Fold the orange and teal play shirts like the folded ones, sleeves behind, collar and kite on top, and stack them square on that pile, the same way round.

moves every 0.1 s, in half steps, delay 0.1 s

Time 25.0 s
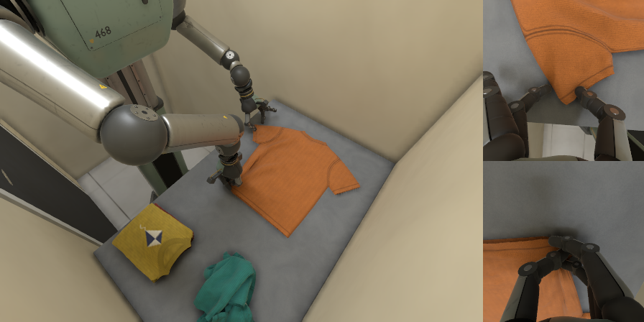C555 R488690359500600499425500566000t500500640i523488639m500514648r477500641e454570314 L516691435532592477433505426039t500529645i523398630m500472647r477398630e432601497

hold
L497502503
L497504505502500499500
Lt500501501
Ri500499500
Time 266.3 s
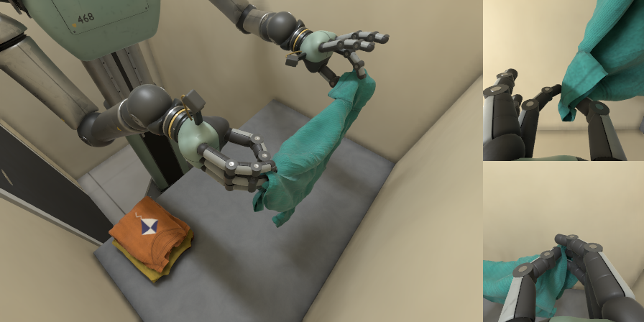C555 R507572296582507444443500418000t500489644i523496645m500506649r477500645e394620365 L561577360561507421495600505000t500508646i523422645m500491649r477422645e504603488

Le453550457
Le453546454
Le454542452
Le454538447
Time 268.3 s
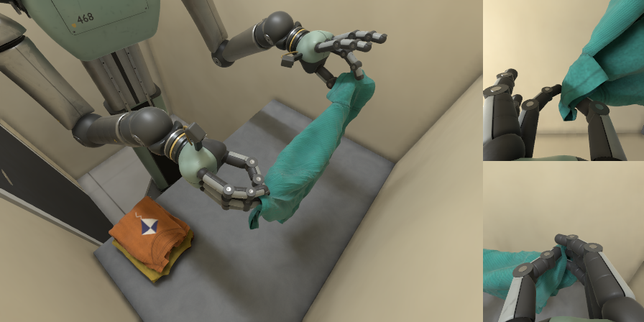C555 R505586293582512444444500417000t500489644i523496645m500506649r477500645e389622366 L557575356560506420496600505000t500508646i523422645m500491649r477422645e481622464

R497560492503500505500e484504500 L479488482
R497562495505500504500e486504504 L479488482498502499500
R498562496503500505500 L479486479
R500562497505500507500 L479486479
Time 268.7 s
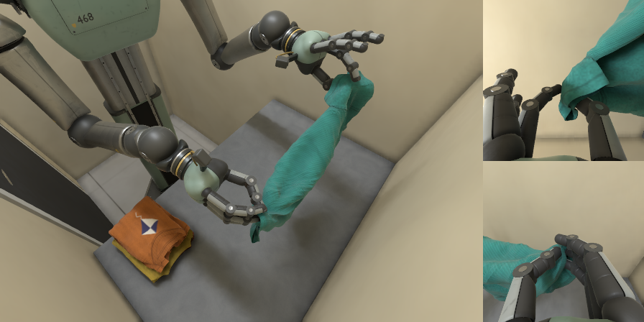C555 R504600291582517445444500417000t500489644i523496645m500506649r477500645e385624367 L554573352559506419496600504000t500508646i523422645m500491649r477422645e481622460

R501560498505498507500 L477486480500502497500
R503560503505496507500 L479486482
R506560505503496505500 L479486482498502499500
R511558509503494505500 L479486482498504499500
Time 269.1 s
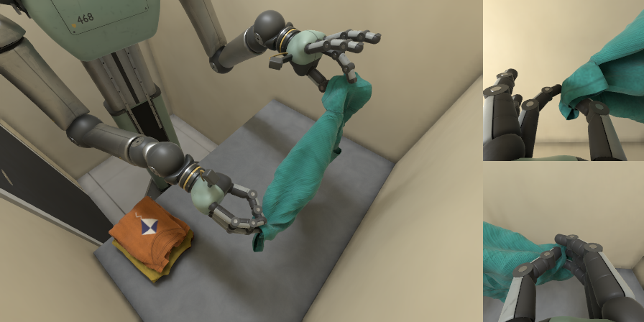C555 R506614291582523447445500416000t500489644i523496645m500506649r477500645e383624368 L550570347558505419497600504000t500508646i523422645m500491649r477422645e480623455

R517558514503494505500 L477486480
R521554518503494505500 L479488482500502500500
R523550522503494505500e510498495 L479488482500502500500
R525548527503494505500e511496494 L480488483
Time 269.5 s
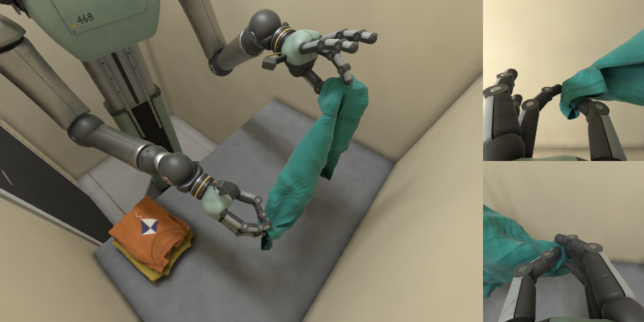C555 R510627294583527451449500414000t500489644i523496645m500506649r477500645e384624368 L545568343557505418498600504000t500508646i523422645m500491649r477422645e479623451

R526548528503494505500 L482488484498502499500
R525542527503494505500 L482490484498504499500
R525538527503496505500 L483490486
R525534527502496504500 L485490487500502500500
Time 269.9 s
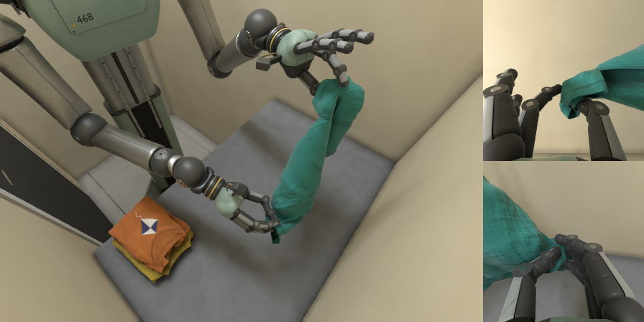C555 R516637300584532455453500412000t500489644i523496645m500506649r477500645e386623368 L542566339555504417498600503000t500508646i523422645m500491649r477422645e479623448

R522530524503496503500 L485490490
R510516513
hold
hold
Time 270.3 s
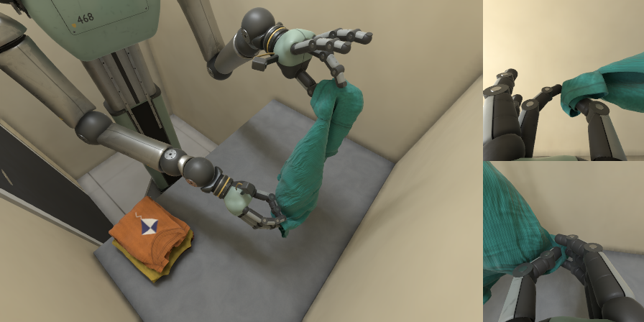C555 R520642304584534457454501411000t500489644i523496645m500506649r477500645e390622369 L540565337554504416498600503000t500508646i523422645m500491649r477422645e478623445

hold
L497498500
hold
R500500500
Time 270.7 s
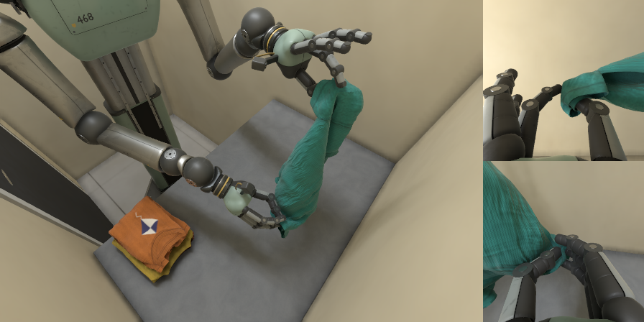C555 R520642304584534457455501411000t500489644i523496645m500506649r477500645e390622369 L540565337554504416498600503000t500508646i523422645m500491649r477422645e478623445

R505502504
R513504509
R521506513499498502500e513494485
R522506514e511494472
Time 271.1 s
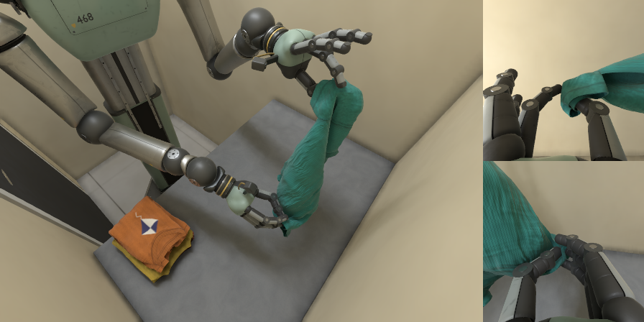C555 R522643305584534458455501411000t500489644i523496645m500506649r477500645e391622369 L540565337554504416498600503000t500508646i523422645m500491649r477422645e478623445

R524508512500498500500e514492478
R525510514e517490480
R524508515498498499500e518488476
R522508514e518488482
